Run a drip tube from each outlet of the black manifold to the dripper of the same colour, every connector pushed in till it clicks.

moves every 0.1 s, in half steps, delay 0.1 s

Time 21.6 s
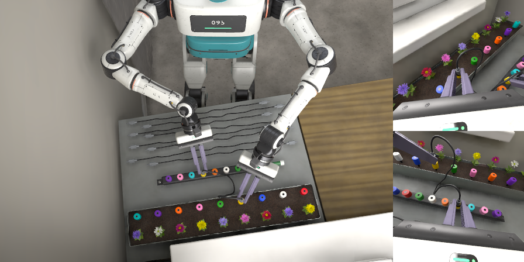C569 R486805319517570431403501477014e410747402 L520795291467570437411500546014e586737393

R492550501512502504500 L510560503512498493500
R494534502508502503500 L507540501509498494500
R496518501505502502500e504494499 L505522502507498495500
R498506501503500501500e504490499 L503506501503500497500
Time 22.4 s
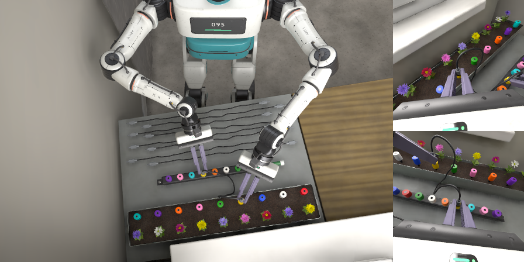C569 R486805319517571431403501477014e410745403 L520795291467570437411500546014e587736393

hold
hold
R500500500500500500513 L500498500500500500513
R500502500 L500502500
hold
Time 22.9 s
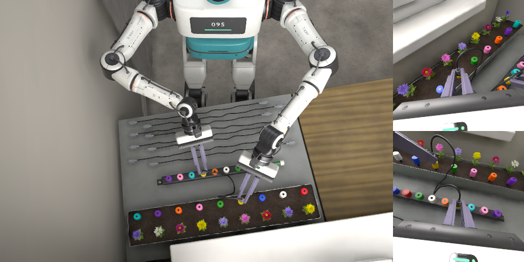C569 R486805319517571432403501477014e410745403 L520795291467570437411500546014e587736393

hold
hold
R499500503 L501500502
R498484505 L506488510
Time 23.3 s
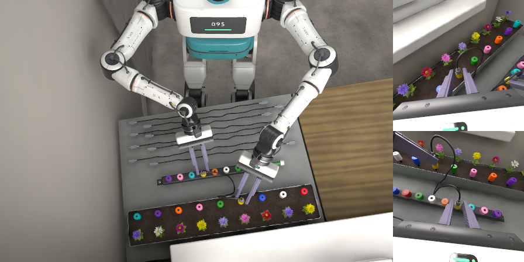C569 R486805319516571431403501477027e410745403 L520795291467570437411500546027e587736393

R497462508 L513474523
R495434515 L523454540
R492412518501498502500e489450515 L532438554501502497500e552454538
R488400520505494507500 L537430561504504494500e549452543
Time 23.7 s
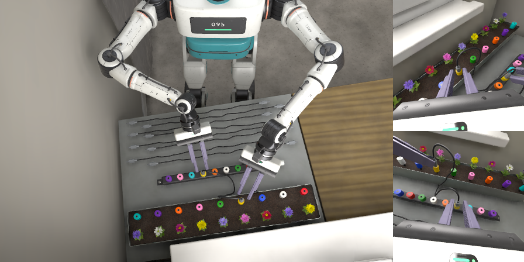C569 R485797321517571431403501477027e408742404 L523790296467570437411500546027e592732396

R486400519509492512500 L538430562508504493500e544460541
R483402516510488515500 L540432562511506489500e536464537
R480406514512486519500 L543432560511508485500e529464536
R474414510515484522500 L545434558512510482500e519468531
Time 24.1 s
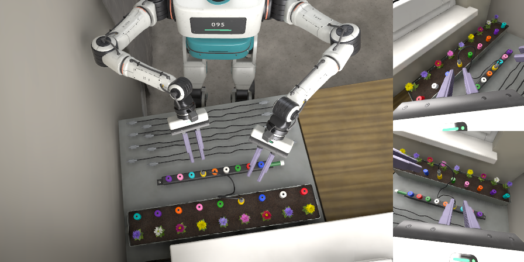C569 R482775325515575436405495471027e408729408 L532774309470575441413503548027e602722405

R471424507516482524500 L546438557516512481500e510470526
R467438504517480526500 L549444552519514477500e499470520
R467450503517480526500 L549448547518514476500
R467466503519478525500 L547460542519514473500
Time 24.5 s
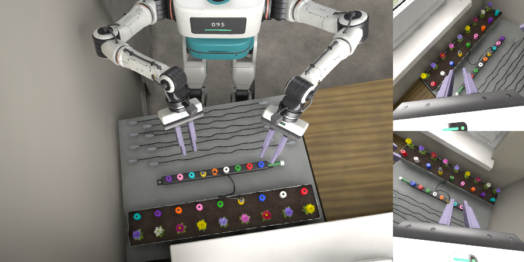C569 R475758327509584447411483457027e413720409 L542761322476584451418510556027e605715411

R466476501517478526500 L545470536521514472500
R466486496517480527500 L542478529521516472500
R466496496517480527500 L540486525519516473500
R466504496517480527500 L539496521519514473500
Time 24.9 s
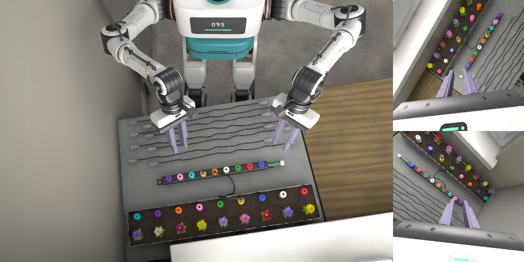C569 R468752327500592460424474440027e422716407 L551753330489593466427516567027e601711412

R464508497517480526500 L535502518519514471500
R464514497517478526500 L532508515519514473500
R464520497517478527500 L533514513519514473500
R465526499517478527500 L532520511519514473500
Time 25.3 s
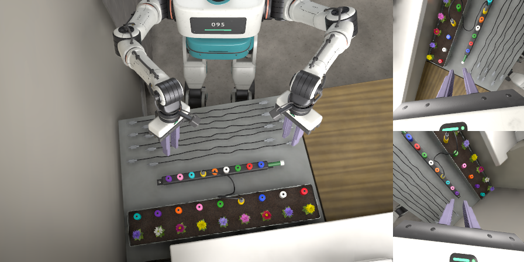C569 R461753327488595472440470426027e431716405 L559753334506598480439519577027e593709409

R466530501516480528500 L530526510519516473500e464500484
R464536501517480526500 L525532509519516473500
R464540501517478526500 L525536509517514472500
R466546501517478526500 L525544509517514472500
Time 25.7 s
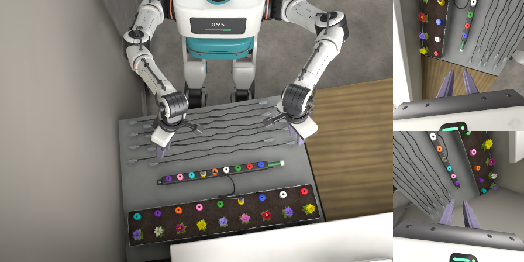C569 R453760327472594481459471414027e437719402 L566759336524597493452518586027e586710405

R468550500517480527500 L523548510519514473500
R467554498517480527500 L523556510519514473500
R468558496517480526500 L520564512517514474500
R468564496517480526500e506528489 L517570517518514476500e487524484
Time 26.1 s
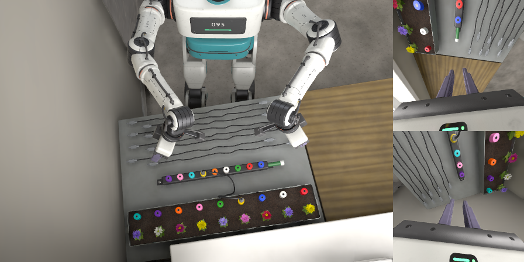C569 R446771327457589487479476405027e439725400 L571769338543590502465514593027e581714401

R469570497517480526500e504530490 L516576517518514476500e484526483
R472576500518480523500e498534490 L514582520516514476500e486532482
R474580504518480523500 L511586523515512479500e488536481
R476582510515480522500 L507588527512510482500e488538481
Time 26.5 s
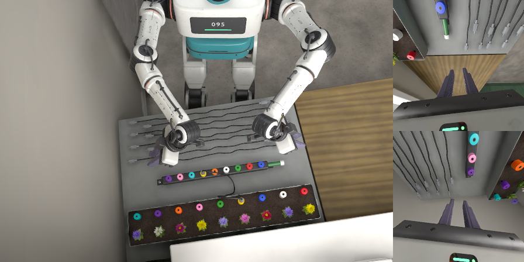C569 R439786326442581491498487401027e440732397 L575786342560580508478507597027e578720397

R478586515513482521500 L503588529511508485500e490538485
R481580518510488515500 L500578528509506490500
R490568517509492512500 L499564524504504494500
R494546513 L499544518
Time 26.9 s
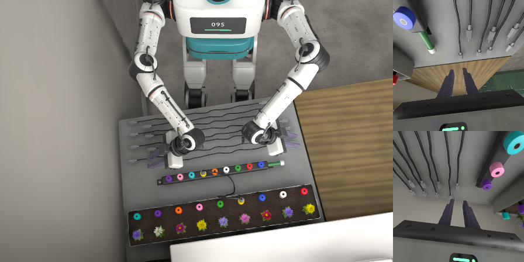C569 R434804329432572490512498401027e438740396 L576804348569571511484500599027e576728393

R499528509501498502500 L498528512
R498512505 L498512505
hold
R500500500 L500500500
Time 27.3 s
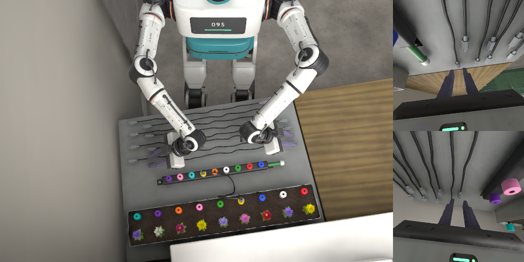C569 R433811331430570490514500401027e437743395 L575811351570571510485500599027e576732392

hold
R500502500499500498493 L500500500500500500493
R502508499 L500506500
R504514499500500500500 L498514501
R504522499 L498524501
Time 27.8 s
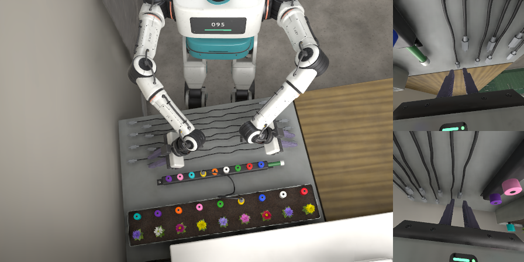C569 R433812331430571490514500401020e436744395 L575812351570571510485500599020e576732392

R502526499 L498528501
R500524500 L500522500
R500516500 L500516500
hold
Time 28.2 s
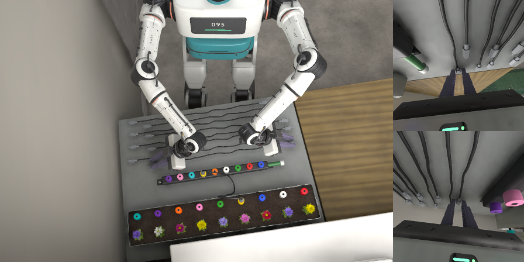C569 R434817331430571490514500401020e438747395 L575817351570571510485500599020e576735391

hold
R500504500500500500480 L500504500501500502480
hold
hold
hold
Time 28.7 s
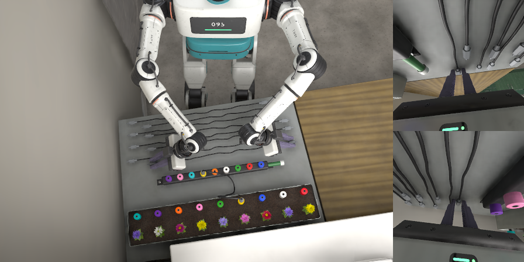C569 R434817331430570490514500401019e438747395 L575817351570571510485500599017e576735391

hold
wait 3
R503488490498502494500 L499492498497500503500e504484505
R506470483496506489500 L499476496495496509500
R510444477491512484500 L494456496491492514500
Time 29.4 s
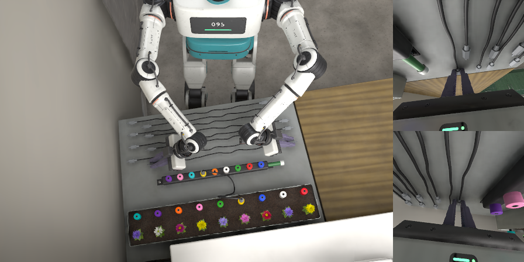C569 R434817330430571490513499401014e438747395 L575817351569571510485501599014e576734391

R518426476487516479500e505460507 L488444496486488519500
R524418480486516475500e499452509 L481444495485488521500
R526420483483518474500e497456508 L478450494485488523500
R528426489483520474500e497462508 L475458493485488523500
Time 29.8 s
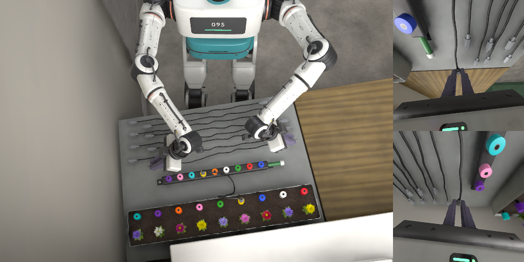C569 R438802326441580491502490401014e439739396 L572806350559581507477508597014e583726395

R531428492485518474500e497462510 L475462491485486521500
R532430494484518472500 L473466491485486521500
R533432496484520472500 L471468492484488524500
R533436497484520472500 L469472493484488524500
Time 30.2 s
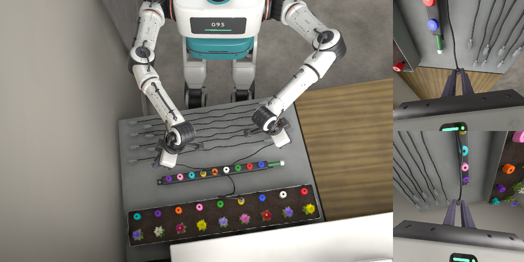C569 R444786324457589488485479403014e438731398 L567797348544590502466514593014e589721399

R538440498484518472500 L470474490484488524500
R537444496484518472500 L470478490485486521500
R537448496484520472500 L468478489485486523500
R539450495484520472500 L468482489485488523500e522490517
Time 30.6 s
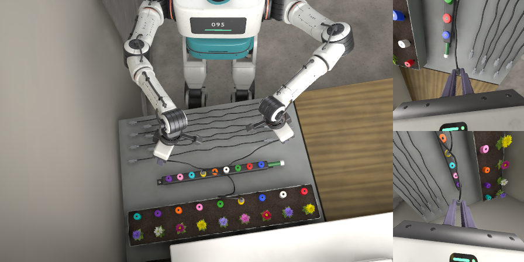C569 R452773323475595482466474410014e435725400 L560792346528596494455519587014e594719403

R541454494484518472500 L470482488484488524500
R541456494484520472500 L468484489483488522500
R540462493484520472500 L468486489483488522500
R542468492484520472500e477486511 L465488488484488524500
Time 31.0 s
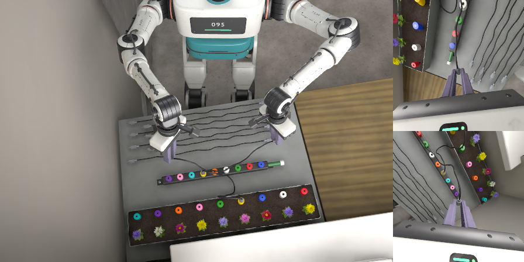C569 R461762322491596473447473420014e432721402 L553788344512598484443520580014e599718406

R544472491484518472500 L465490488484488524500
R545478489483518473500 L467494487484488524500
R546484486484520472500 L466494485484488524500
R547494483484520472500 L464496486485488523500
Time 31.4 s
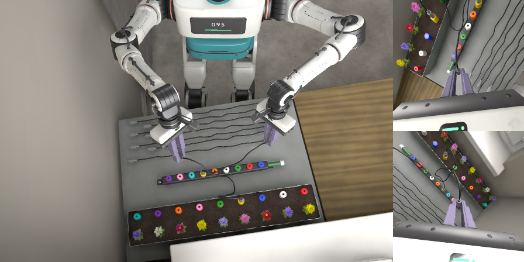C569 R470756320506592462431476432014e426720404 L546786341498596472433519572014e604719409

R549502478484518472500 L464500486485486523500
R551514471484518470500 L465504484484486524500e514504507
R553524466484518470500 L465506484483488522500
R553542460485518474500 L465508482483488522500
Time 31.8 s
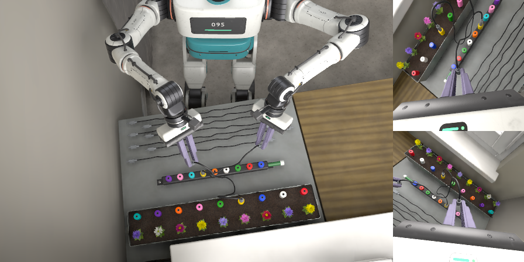C569 R481756315519584450418486445014e422723404 L538785338485591461423514562014e608720410

R552556451486518475500e507536484 L462512481484488524500
R549568446487514479500e517540483 L463518478484488524500
R544574444489510483500e523544482 L463524476483488522500
R538580444491506488500 L461530472483488522500
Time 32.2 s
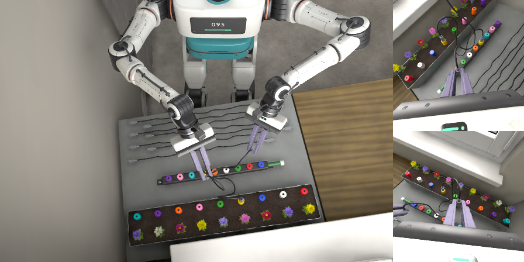C569 R492767305526575439410497458014e424731400 L530788334475581448416508553014e609723410

R532580446496504495500 L460538471485488521500
R526574451497502499500 L468542470491492514500
R518560458 L476540471497498508500
R510542472 L483530479
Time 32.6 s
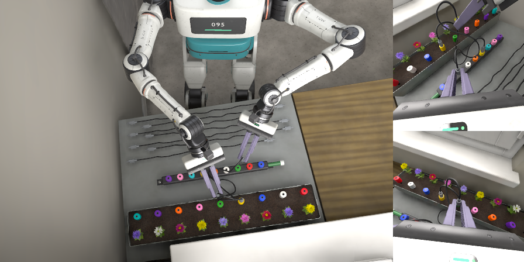C569 R500784294528571435408500461014e434741396 L522796328469572438411501546014e607729405

R507524484 L491518488498500501500
R503510492 L498508494
hold
hold
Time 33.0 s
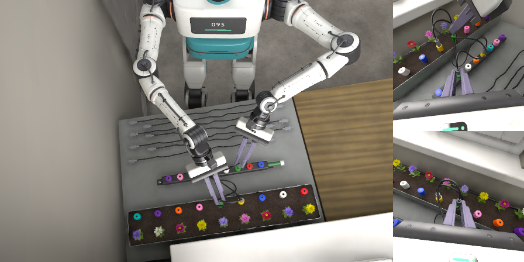C569 R501791289528570435408500461014e439746395 L520800324467571437411500546014e605732403

hold
L500500500500498500500
hold
hold
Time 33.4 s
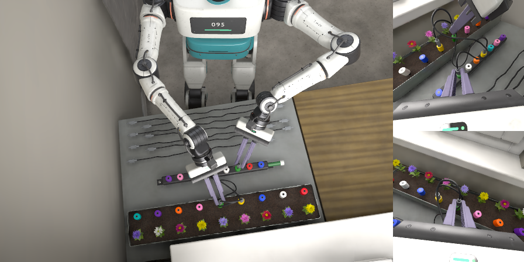C569 R501791289528570435408500461014e439746395 L520801324468571437411500545014e604732403

hold
R494504502
R488506507
R480506510
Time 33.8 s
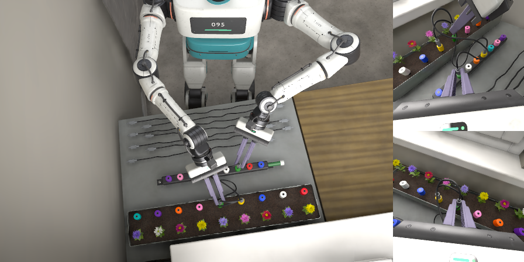C569 R501791290528570435408500461014e439746395 L520801324468571437411500545014e604732403

R477502511
R482496509502500499500
R491494506
R506490498
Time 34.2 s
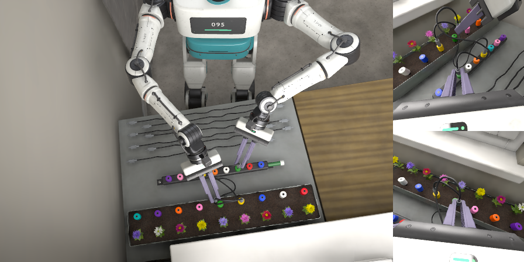C569 R497791292528571435408500461014e433746396 L520801324468571437411500545014e604732403

R516490491
R522496489
R520504490
R514506492
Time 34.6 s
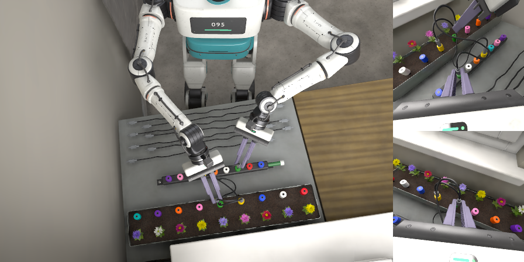C569 R499790290528571435408500461014e437745395 L520801324468571437411500545014e604732403

R509504494
R503502497
hold
hold
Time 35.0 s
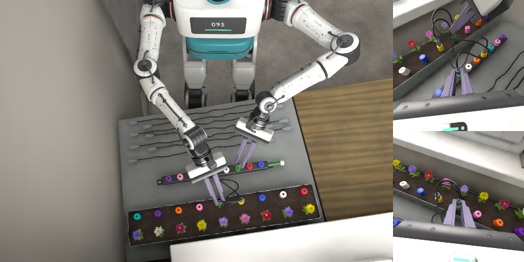C569 R501791289528571435408501461014e440746395 L520801324468571437411500545014e604732403

R489498500
R478496498
R467496494e481492501
R462498487
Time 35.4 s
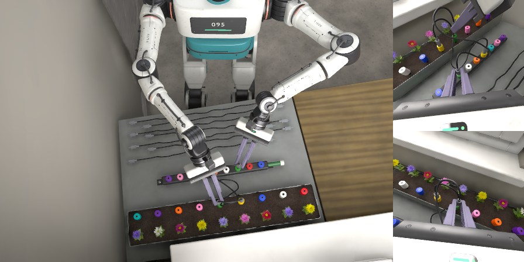C569 R499790289528571435408500461014e438746395 L520801324468571437411500545014e604732403

R467498483
R479502480
R500502485
R520502492
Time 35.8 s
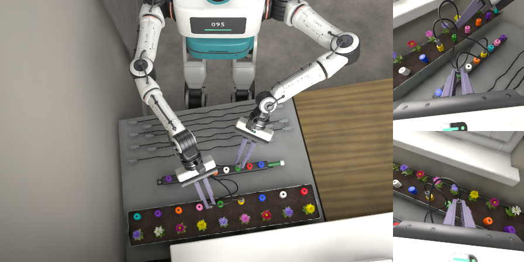C569 R492790286528571435408501461014e437746395 L520801324468571437411500545014e604732402

R533500502
R538500509
R535502516
R530502520
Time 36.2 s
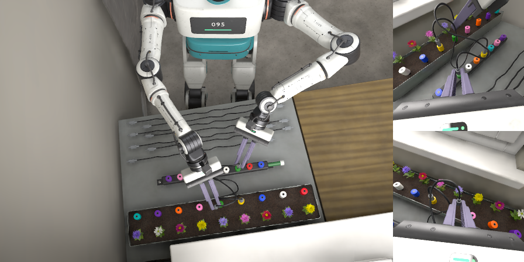C569 R498790286528571435408500461014e442746395 L520801324468571437411500545014e604732402

R510500515
R498500512
hold
hold
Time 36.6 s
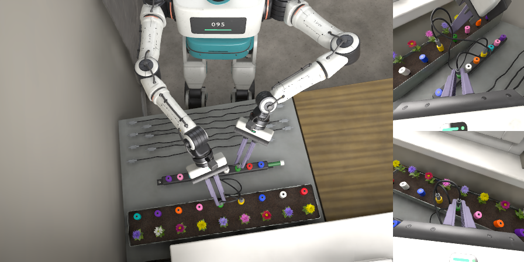C569 R502791289528571435408500461014e440746395 L520801324468571437411500545014e604732402

R500500500
hold
hold
R499502498 L497502499
R499506498 L495506498
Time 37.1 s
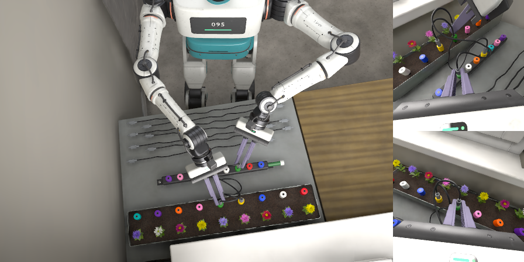C569 R501791289528571435408500461014e440746395 L520801324468571437411500545014e604732402

R501510497 L495508498
R500512500 L500510500
R500514500501500502500 L503514501502500499500
R498516501503500501500 L503516501e495498498
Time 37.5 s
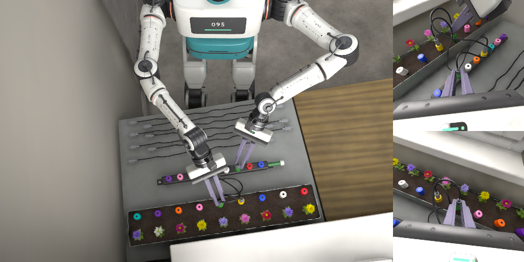C569 R501792289528571435408500461014e440747395 L519802324468571437411500545014e604733402

R497524499 L503522501504500499500
R497532499505502502500 L504528500506500498500
R496542500508502503500 L504538500507498497500
R496554500510500504500 L507544501509498496500
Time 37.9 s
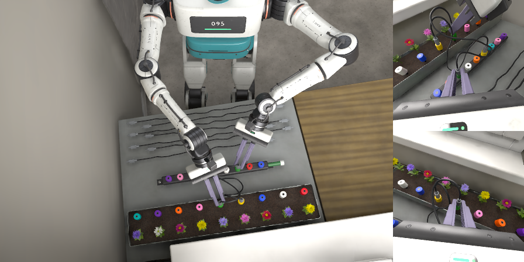C569 R501793289528571435408500461014e440748395 L519803324468570437411500546014e603733402

R493560499512500504500 L507552501511498496500
R493570499 L510562503513500495500
R493576499513502506500 L510568503515500494500
R491582499516502507500 L510572503517498493500
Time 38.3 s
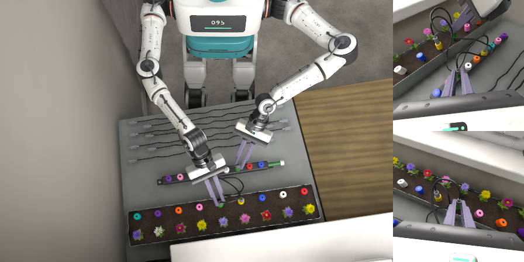C569 R501795289529570435408501461015e442749395 L519805324467570437411499546014e603734401

R491574499
R491570499 L510562503
R494554500511502506500 L507548501512498493500
R496536500508500503500e500494500 L505530502509498494500
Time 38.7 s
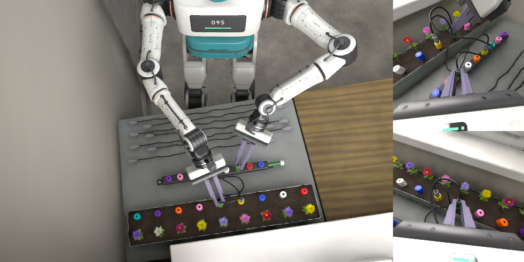C569 R501795289529570435408501461014e442750395 L519805324467570437411500546014e603735401

R498518501505500502500e499492498 L503516501505500496500
R498504501503500503500e500490500 L500504500504500499500
R500498500501500502500e500494500 L500498500502500499500
R500494500 L500496500
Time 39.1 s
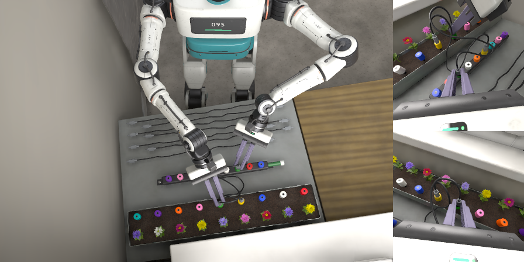C569 R501795289528570435408501461014e440748395 L519805324467570437411500546014e604735401

hold
hold
R500498500500500500513 L500498500500500500513
R500502500 L500502500
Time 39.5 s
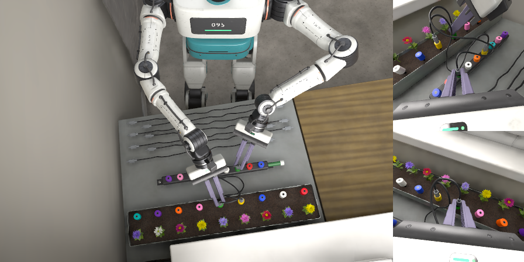C569 R501795289528571435408501461014e440748395 L519805324468571437411500546014e603734401

hold
hold
hold
R499502503 L501500502
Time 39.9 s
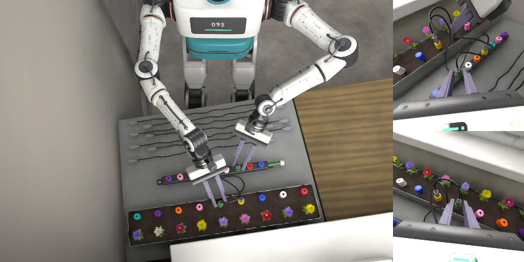C569 R501795289528571435408501461027e440748395 L519805324468571437411500546027e603734401

R494490513 L506490510
R489472526 L513478521
R477450544 L519460538e528474528
R468436560501498502500 L526446550501502497500e537464539
